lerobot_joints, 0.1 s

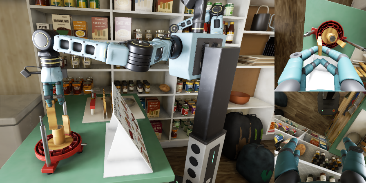R joints -20 147 35 122 -42 66 139, 375 -166 358, 0 0 -100, 0 100 0, 112, tips 19 -66 131, 19 66 131, -19 66 131, -19 -66 131. L joints 99 125 -86 75 -98 99 -66, 113 728 271, 0 0 -100, 96 -28 0, 4, tips 18 9 130, 19 -11 131, -19 -6 129, -19 6 129. Torso joints 877. Base. Camera -519 825 507, 76 -57 -31, -59 -81 3
{"right_j1.pos": -19.8, "right_j2.pos": 146.8, "right_j3.pos": 34.6, "right_j4.pos": 121.7, "right_j5.pos": -42.2, "right_j6.pos": 66.3, "right_j7.pos": 139.1, "right_grip.pos": 100, "right_thumb_x.pos": 18.6, "right_thumb_y.pos": -65.9, "right_thumb_z.pos": 131.2, "right_index_x.pos": 18.6, "right_index_y.pos": 65.7, "right_index_z.pos": 131.2, "right_middle_x.pos": -18.6, "right_middle_y.pos": 65.7, "right_middle_z.pos": 131.2, "right_ring_x.pos": -18.6, "right_ring_y.pos": -65.7, "right_ring_z.pos": 131.2, "left_j1.pos": 99.1, "left_j2.pos": 124.5, "left_j3.pos": -86.3, "left_j4.pos": 75.3, "left_j5.pos": -97.8, "left_j6.pos": 99.2, "left_j7.pos": -66.2, "left_grip.pos": 4, "left_thumb_x.pos": 18.4, "left_thumb_y.pos": 9.0, "left_thumb_z.pos": 130.5, "left_index_x.pos": 18.6, "left_index_y.pos": -11.2, "left_index_z.pos": 130.6, "left_middle_x.pos": -18.6, "left_middle_y.pos": -6.0, "left_middle_z.pos": 128.6, "left_ring_x.pos": -18.6, "left_ring_y.pos": 6.1, "left_ring_z.pos": 128.9, "t1.pos": 877.3, "forward.pos": 0.0, "left.pos": 0.0, "turn_left.pos": 0.0}

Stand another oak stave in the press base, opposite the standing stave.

{"right_j1.pos": -19.8, "right_j2.pos": 146.8, "right_j3.pos": 34.6, "right_j4.pos": 121.7, "right_j5.pos": -42.2, "right_j6.pos": 66.3, "right_j7.pos": 139.1, "right_grip.pos": 100, "right_thumb_x.pos": 18.6, "right_thumb_y.pos": -65.8, "right_thumb_z.pos": 131.2, "right_index_x.pos": 18.6, "right_index_y.pos": 65.7, "right_index_z.pos": 131.2, "right_middle_x.pos": -18.6, "right_middle_y.pos": 65.7, "right_middle_z.pos": 131.2, "right_ring_x.pos": -18.6, "right_ring_y.pos": -65.7, "right_ring_z.pos": 131.2, "left_j1.pos": 99.2, "left_j2.pos": 124.4, "left_j3.pos": -87.6, "left_j4.pos": 75.4, "left_j5.pos": -97.8, "left_j6.pos": 98.5, "left_j7.pos": -65.4, "left_grip.pos": 0, "left_thumb_x.pos": 18.4, "left_thumb_y.pos": 1.9, "left_thumb_z.pos": 127.5, "left_index_x.pos": 18.6, "left_index_y.pos": 0.8, "left_index_z.pos": 125.6, "left_middle_x.pos": -18.6, "left_middle_y.pos": 0.2, "left_middle_z.pos": 125.6, "left_ring_x.pos": -18.6, "left_ring_y.pos": -0.1, "left_ring_z.pos": 125.8, "t1.pos": 877.3, "forward.pos": 0.0, "left.pos": 0.1, "turn_left.pos": 0.0}
